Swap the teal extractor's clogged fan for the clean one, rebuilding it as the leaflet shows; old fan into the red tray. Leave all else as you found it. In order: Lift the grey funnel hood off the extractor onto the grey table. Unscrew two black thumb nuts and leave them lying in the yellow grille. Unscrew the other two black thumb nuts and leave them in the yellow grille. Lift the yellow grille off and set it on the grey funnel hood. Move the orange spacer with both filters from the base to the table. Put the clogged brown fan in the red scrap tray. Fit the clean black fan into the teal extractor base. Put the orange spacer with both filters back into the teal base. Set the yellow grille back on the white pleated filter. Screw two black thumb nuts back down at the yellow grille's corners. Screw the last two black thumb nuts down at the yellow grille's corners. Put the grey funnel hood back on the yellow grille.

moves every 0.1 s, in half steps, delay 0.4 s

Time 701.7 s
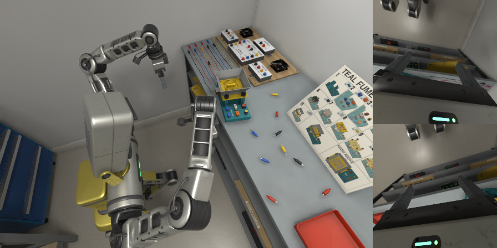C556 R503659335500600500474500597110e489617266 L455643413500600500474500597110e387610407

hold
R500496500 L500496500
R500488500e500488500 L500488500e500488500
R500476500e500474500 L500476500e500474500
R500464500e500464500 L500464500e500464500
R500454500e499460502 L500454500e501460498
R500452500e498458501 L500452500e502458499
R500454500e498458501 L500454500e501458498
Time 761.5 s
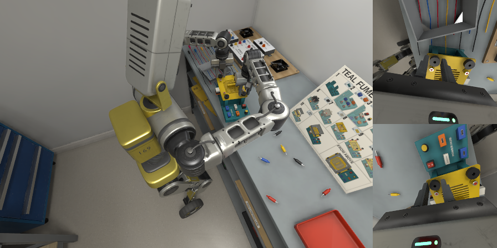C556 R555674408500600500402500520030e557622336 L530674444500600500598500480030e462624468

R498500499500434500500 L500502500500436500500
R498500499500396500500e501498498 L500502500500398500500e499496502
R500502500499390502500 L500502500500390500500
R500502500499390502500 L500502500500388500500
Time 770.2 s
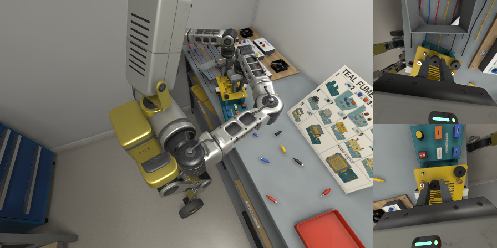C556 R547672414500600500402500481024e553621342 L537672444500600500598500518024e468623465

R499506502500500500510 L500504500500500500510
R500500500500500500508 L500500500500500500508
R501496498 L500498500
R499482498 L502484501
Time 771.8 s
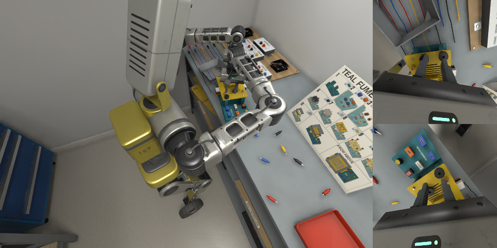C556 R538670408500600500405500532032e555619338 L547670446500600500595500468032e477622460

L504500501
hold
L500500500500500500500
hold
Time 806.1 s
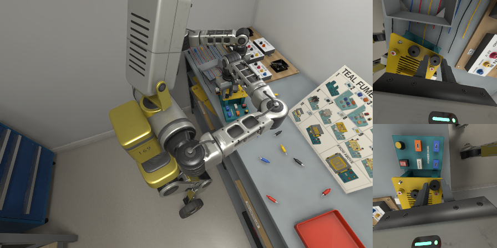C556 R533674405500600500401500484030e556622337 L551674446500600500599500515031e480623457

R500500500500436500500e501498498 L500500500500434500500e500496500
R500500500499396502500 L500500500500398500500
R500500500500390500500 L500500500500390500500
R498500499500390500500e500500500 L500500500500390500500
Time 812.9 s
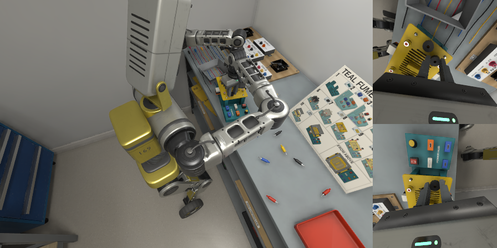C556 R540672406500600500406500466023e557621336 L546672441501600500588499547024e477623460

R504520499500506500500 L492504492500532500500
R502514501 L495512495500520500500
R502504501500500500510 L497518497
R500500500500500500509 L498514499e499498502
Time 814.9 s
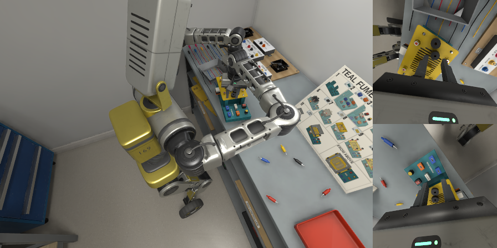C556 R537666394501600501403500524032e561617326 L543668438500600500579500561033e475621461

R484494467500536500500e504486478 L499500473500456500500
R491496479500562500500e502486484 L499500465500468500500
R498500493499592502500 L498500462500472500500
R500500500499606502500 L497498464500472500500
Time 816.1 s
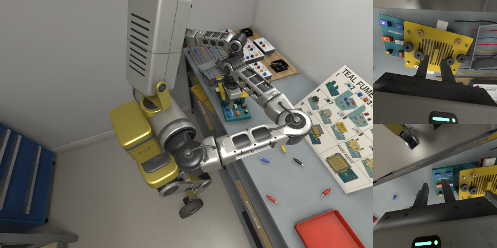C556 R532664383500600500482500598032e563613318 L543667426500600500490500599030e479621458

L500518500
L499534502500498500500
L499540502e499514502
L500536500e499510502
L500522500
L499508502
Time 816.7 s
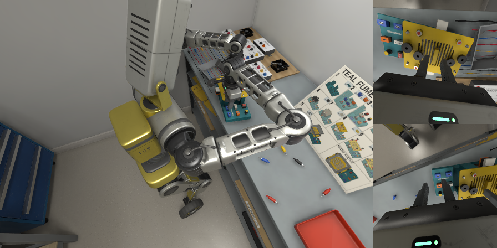C556 R532664383500600500482500598032e563613318 L542671426500600500489500599030e479623459

hold
hold
L501500498500500500471
hold
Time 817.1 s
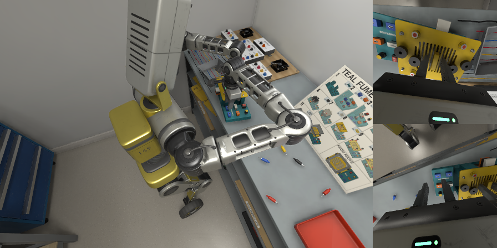C556 R532664383500600500482500598032e563613318 L542676426500600500489500599030e478624459

hold
hold
L500498500
L500488500
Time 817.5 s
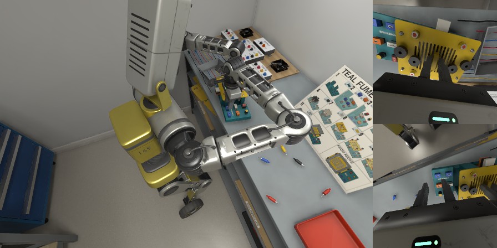C556 R532664383500600500482500598032e563613318 L542676426500600500489500599011e478624459

L500476500
L500470500
L500472500
L500482500
hold
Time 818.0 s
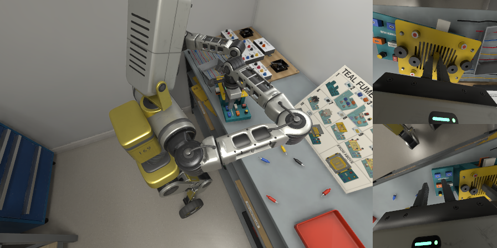C556 R532664383500600500482500598032e563613318 L542674426500600500489500599011e478623459

hold
hold
hold
hold
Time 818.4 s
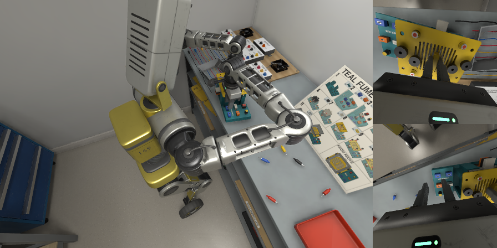C556 R532664383500600500482500598032e563613318 L542670426500600500489500599011e478622459

hold
L492498523500496500500
L483498547500490500500
L473498571500486500500
L467498586500484500500
L464498594500482500500e443498528
R499500504500500500512 L464498594500480500500e444494524
R494502521500502500500 L464498594502480501500e449496520
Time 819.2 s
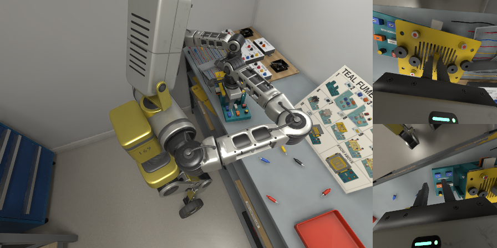C556 R532664383500600500482500598032e563613318 L540670433500600500484500599011e473622463

R489508541 L464498594502480501500e457496515
R485512564500504500500 L465502592500478500500
R480514582 L468508582500480500500
R478516589500504500500e464504581 L476532558500488500500
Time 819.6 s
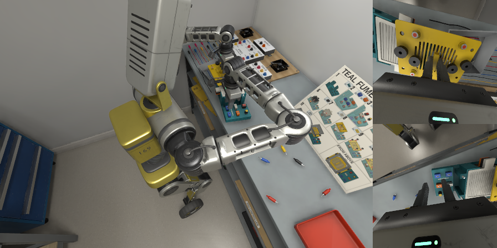C556 R532664384500600500482500598044e562613320 L532670454500600500470500595011e460622468

R480516592500504500500e458504580 L487552532
R480514592502504499500e453506576 L496548515
R479514587502504499500e447508573 L499532504502500501500
R483512570500504500500 L501522498
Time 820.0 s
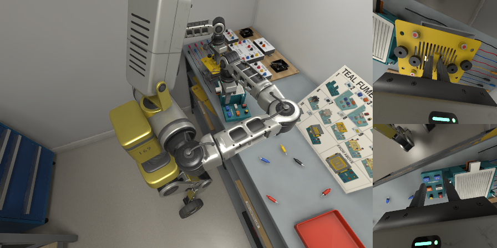C556 R528666399500600500484500599044e556614336 L525672473500600500456500590011e453623470

R488508551 L501514498
R493504527 L501508498
L500504500500500500517
hold
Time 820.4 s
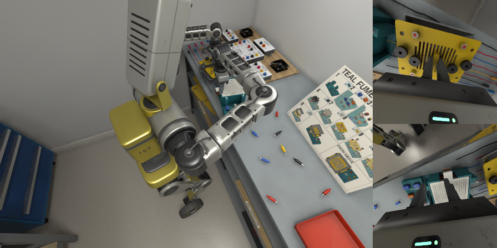C556 R524670418500600499488501599044e545616352 L524681476500600501455499590011e452626470

R502500501
hold
hold
hold
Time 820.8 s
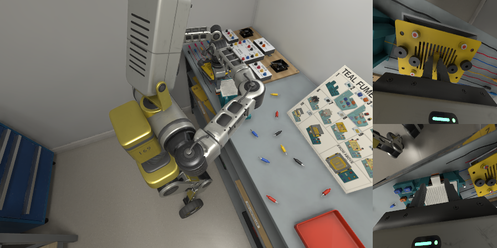C556 R523670423500600499488501599044e543616354 L524683476500600500455500589028e452627470

L500476500
L501450498
L500438494
L499440489500504500500
L498454485500518500500
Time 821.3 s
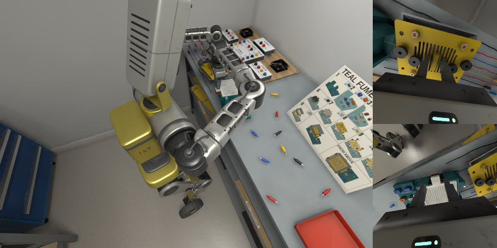C556 R523670424500600500488500599044e543616354 L524683476500600501455499590028e452626470

L497468479498530499503
L498478475498536501500
L497484472499536502500e498488499
L498486470500536500500
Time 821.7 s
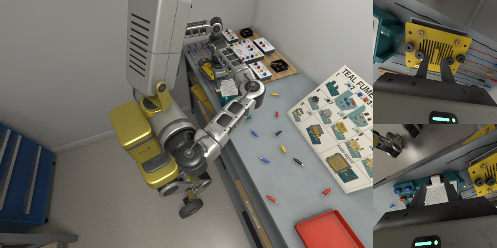C556 R523670424500600500488500599044e543616354 L524670474500600501458499591028e452622470

L497486472500532500500
L498492483500520500500
hold
hold
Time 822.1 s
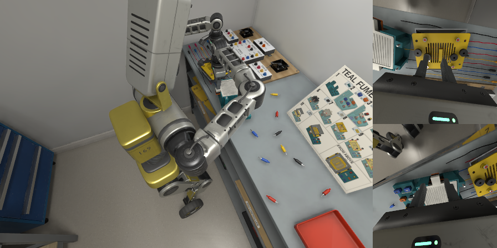C556 R523670424500600500488500599044e543616354 L523665468500600500484500599031e452620470

hold
hold
hold
hold
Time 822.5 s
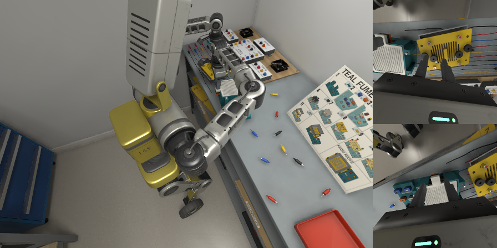C556 R523670424500600500488500599044e543616354 L523664465500600501496499600031e452620470

R500518500
R500538500
R500550500500502500500
R500550500
R499548502
R499542502
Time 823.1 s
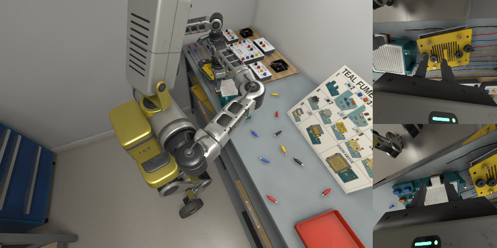C556 R523674424500600500488500599044e543618355 L523664465500600500496500600031e452620470

R500524500
R500508500
hold
hold
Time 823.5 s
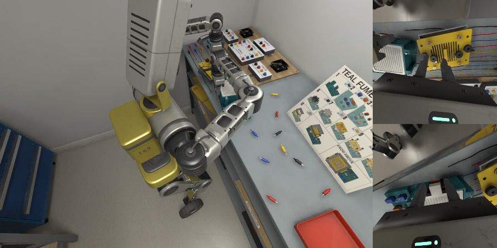C556 R523685424500600500489500599044e543624355 L523664465500600500496500600031e452620470

R500498500500500500460
R500498500500500500460
R500500500500500500471
hold
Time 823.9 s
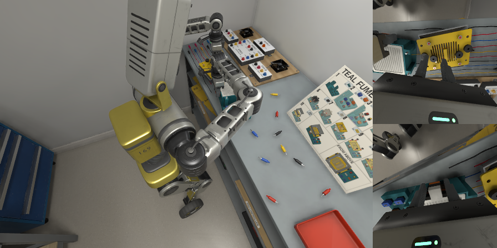C556 R523686424500600500489500599044e543625355 L523664465500600500496500600031e452620470

R500498500
R500488500
R500476500
R500468500e501478498
R500466500e501476496
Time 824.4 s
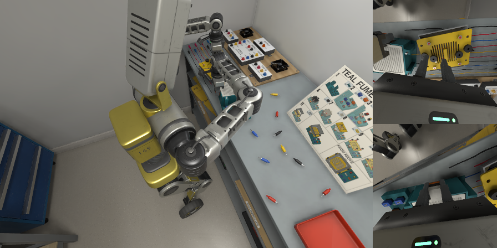C556 R523686424500600500489500599026e543625355 L523664465500600500496500600031e452620470

R500464500501500498500e501480496
R500464500e501482496
R500462500e498478499
R500462500e499480498
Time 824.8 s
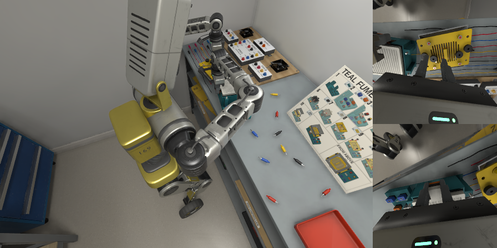C556 R523680424500600500489500599026e543621355 L523664465500600500496500600031e452620470

R500476500e498486499
hold
hold
hold
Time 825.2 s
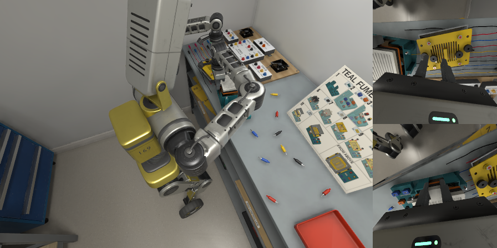C556 R523672424500600500489500599026e543617354 L523664465500600500496500600031e452620470

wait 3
R510488480
R519478460
R527480445501506498500
R532490436500512500500
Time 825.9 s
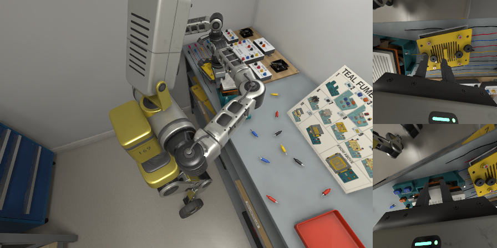C556 R523671424500600500489500599026e543616354 L523664465500600500496500600031e452620470

R537496423500516500500
R543498410498518499500e550494414 L502500499500502500540
R546498405498520499500e543490410 L506502493497514497540
R546500405498522499500e538496405 L512504487493528494532
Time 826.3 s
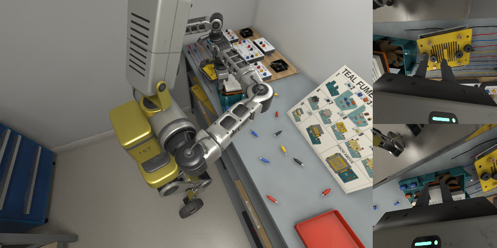C556 R527667414501600500492500600026e551615344 L523664465500600500496500600031e452620470

R546500405498522499500e530498403 L514504485494534492500
R546498405500520500500 L517502484494536490500
R546500405500520500500 L517502484492536492500
R546498405498522499500 L517502484492534492500
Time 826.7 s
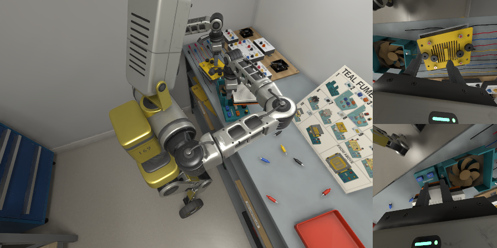C556 R536667395500600500507500600026e561614324 L524664464501600498503502600071e452620470

R546500405498522499500 L515504483492534492500
R546498405499520498500 L514504485494536492500
R546498405499520498500e483502400 L514504485494536492500e505500497
R546498407498520499500e476504403 L515504483492534492500
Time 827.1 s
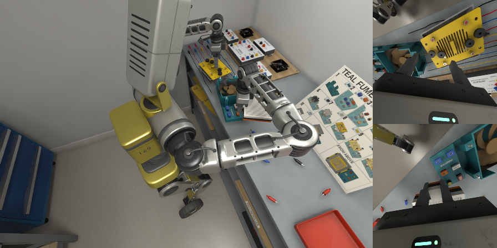C556 R546667374500600501523499597026e565615301 L528665461506599492531506595078e453622470

R546500407500520500500e468504404 L515502483492534492500
R546500405500522500500 L514504485494534490500
R546498405498522499500 L513504483494534490500
R546498407498522499500 L512502485492534492500
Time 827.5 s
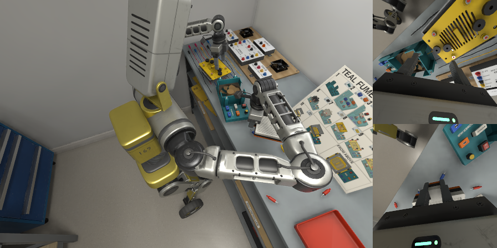C556 R556667352500600500538499592026e561616278 L531665457509598484555508583078e455623470

R543502410498522499500 L514502485492534492500
R539512417499522498500 L515504483494536492500
R529542439499514498500 L512504485494536492500
R518572463 L512502485492534492500
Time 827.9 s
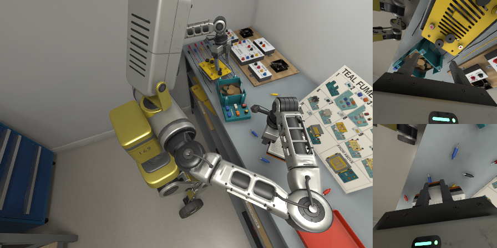C556 R566667331500600500553500585026e551619259 L534666453511597476576507565078e457625469

R510588484 L512504485492534492500
R503590497 L512504485494534492500
R499570502 L512502485494534492500
R499544502 L512502485494532492500
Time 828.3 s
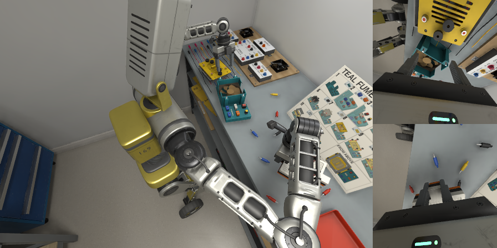C556 R574674315500600500563500577026e544623249 L537667450509594468591506542078e461627468

R500526500 L506502491495520495500
R500522500
R498520499
R500518500e505494503
